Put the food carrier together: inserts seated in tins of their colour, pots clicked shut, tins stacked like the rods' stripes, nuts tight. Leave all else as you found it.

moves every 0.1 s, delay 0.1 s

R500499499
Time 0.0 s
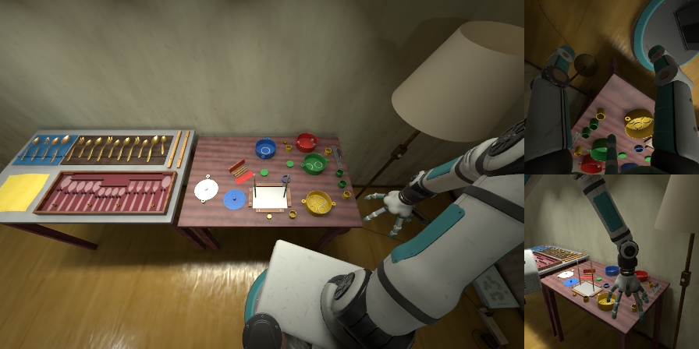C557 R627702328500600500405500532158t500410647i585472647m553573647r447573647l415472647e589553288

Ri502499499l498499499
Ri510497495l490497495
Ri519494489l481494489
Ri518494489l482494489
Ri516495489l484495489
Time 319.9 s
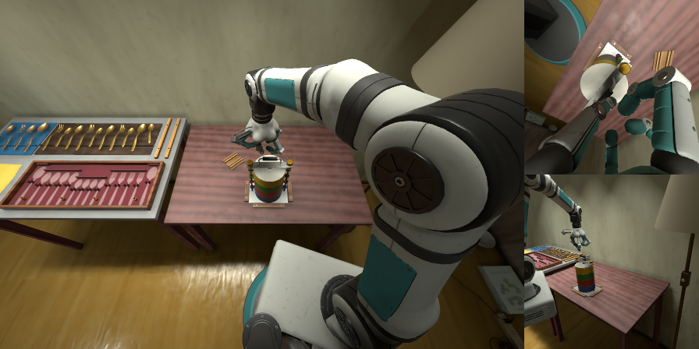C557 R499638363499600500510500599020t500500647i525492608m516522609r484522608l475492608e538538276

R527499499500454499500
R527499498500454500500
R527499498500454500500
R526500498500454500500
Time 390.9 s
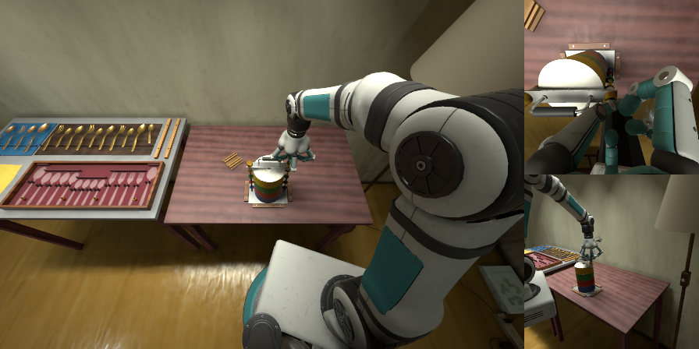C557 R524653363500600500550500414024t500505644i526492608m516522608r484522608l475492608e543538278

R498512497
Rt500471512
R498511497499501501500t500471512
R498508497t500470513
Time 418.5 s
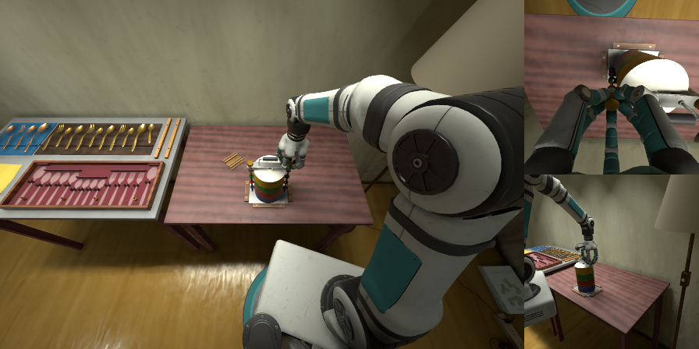C557 R524656362499600500440500580021t500480647i519494647m510515648r490514648l483494648e544538278

R501500498500511499500t500516493i480507489m489485489r511486489l517505489
R501500498500511500500t500523488i471510481m482477480r516478481l526508481
R501500498500511500500t500523486i470510479m481476478r516476479l528507479
R501499498500511500500i471510480l528505480
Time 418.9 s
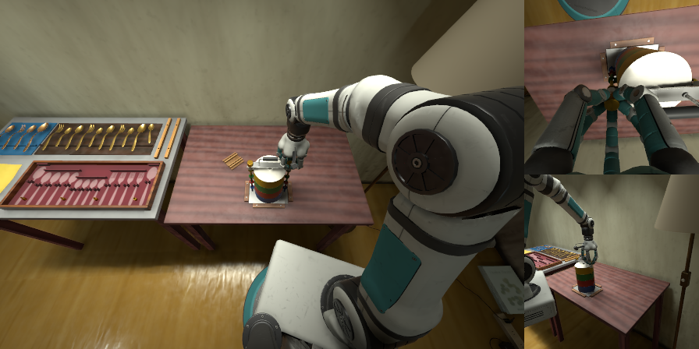C557 R524656362500600500453500588017t500483647i517494646m510513647r492513646l484497646e544538278

R501499498500511500500i472510480m481478480
R501499498500512500500l529504480
R501499498500512499500r515476480
R501499498500511499500
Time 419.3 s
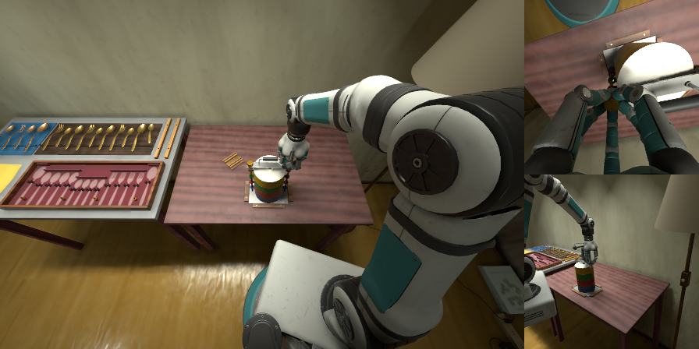C557 R524657362500600500469500595017t500483647i516493646m510513646r493513646l484497646e544538278

R501499498500511500500i473512480r514476480l529502480
R501499498500512500500
R500499498500512500500i473514480m480479480r512475480l529500480
R500499498500512500500
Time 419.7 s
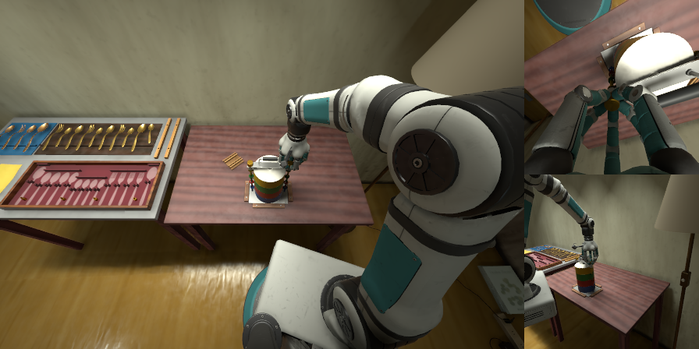C557 R524657362500600500485500599016t500483647i516492646m510513646r494514646l485498646e544538278

R500499498500512500500l529499481
R500499499500511499500i474515481m479479480r511474481l529498481
R500499499500508499500
Ri474516480r510474480
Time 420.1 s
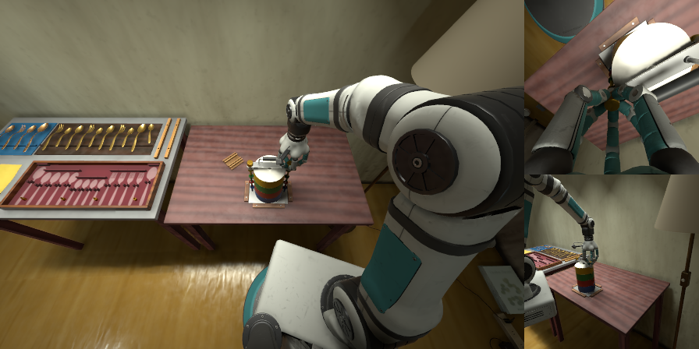C557 R524657362500600500500500600016t500483647i516492646m509513646r493513646l485496646e544539278

hold
hold
R500498498t500511494i486508491m489489491r506486491l516501491
Rt500499500i500499500m500499500r501500500l500501500
